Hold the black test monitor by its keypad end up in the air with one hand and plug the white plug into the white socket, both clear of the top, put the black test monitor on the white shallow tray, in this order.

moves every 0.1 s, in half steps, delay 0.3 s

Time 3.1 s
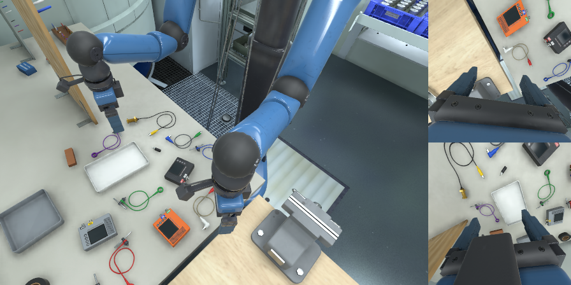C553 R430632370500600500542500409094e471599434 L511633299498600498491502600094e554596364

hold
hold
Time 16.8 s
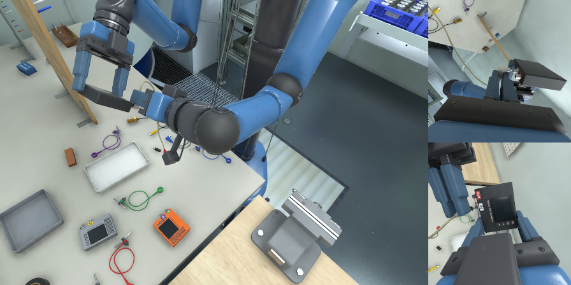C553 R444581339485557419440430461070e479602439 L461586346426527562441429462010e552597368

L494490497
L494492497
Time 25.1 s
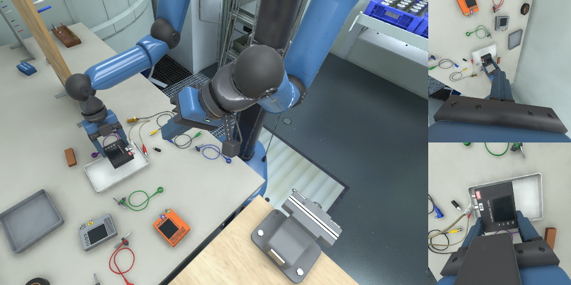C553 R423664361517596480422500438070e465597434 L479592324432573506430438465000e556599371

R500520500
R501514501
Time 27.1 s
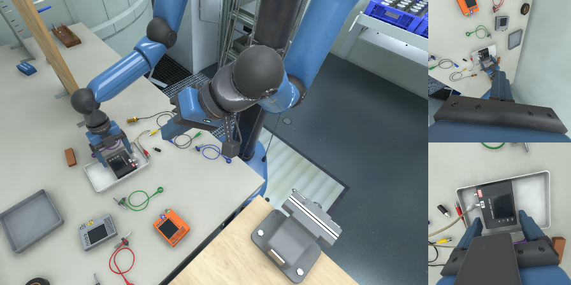C553 R423671359516597480422500438083e463595431 L478592324432573506430438465000e556599371

R489430515
R492450510
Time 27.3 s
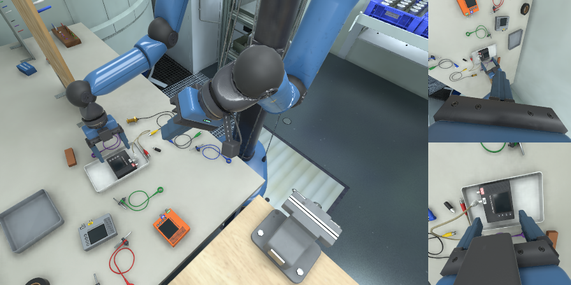C553 R422665361516597480422500438083e464596433 L478592324432573506430438465000e556599371

R494470505
R497486503
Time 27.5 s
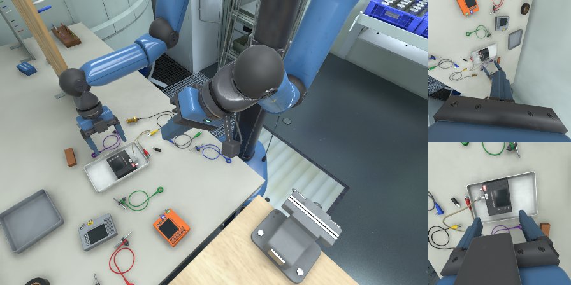C553 R420656362516597480422500438083e464597434 L478592324432573506430438465000e556599371

hold
hold
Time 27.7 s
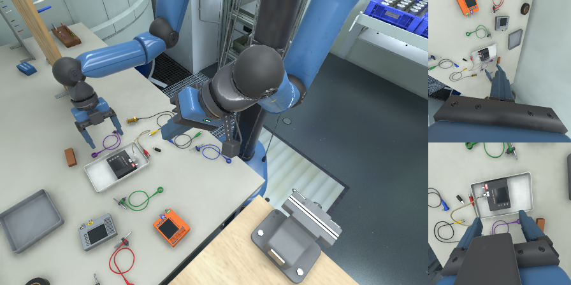C553 R419650364516597480422500438083e464597435 L478592324432573506430438465000e556599371

hold
hold
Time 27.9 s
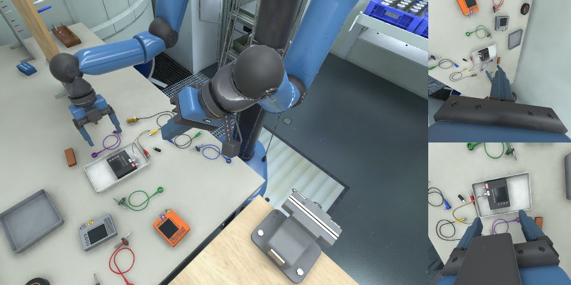C553 R419648364516597480422500438083e463597435 L478592324432573506430438465000e556599371

hold
hold
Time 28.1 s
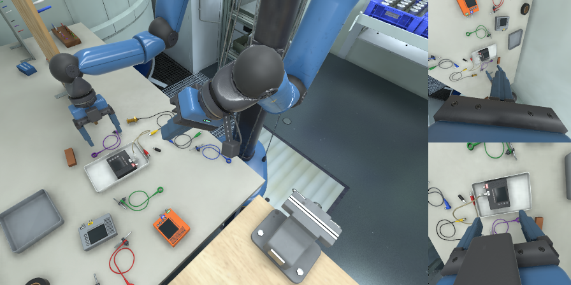C553 R419649364516597480422500438083e463597435 L478592324432573506430438465000e556599371

hold
hold
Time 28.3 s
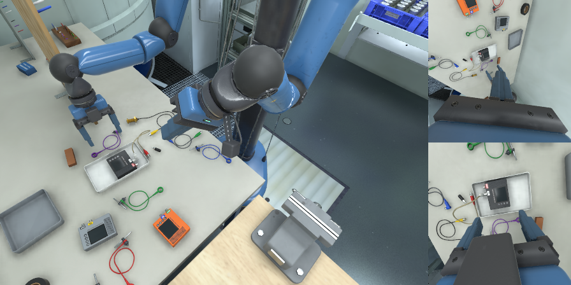C553 R419649364516597480422500438083e463597435 L478592324432573506430438465000e556599371

hold
hold
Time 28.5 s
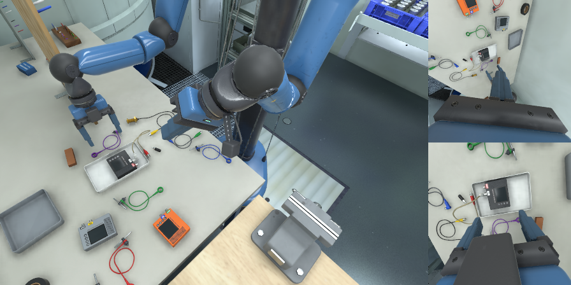C553 R419649364516597480422500438083e463597435 L478592324432573506430438465000e556599371

hold
hold
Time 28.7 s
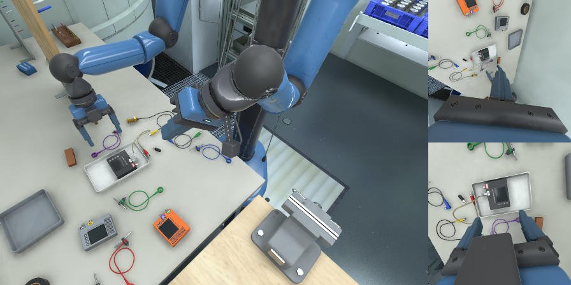C553 R419649364516597480422500438083e463597435 L478592324432573506430438465000e556599371

done
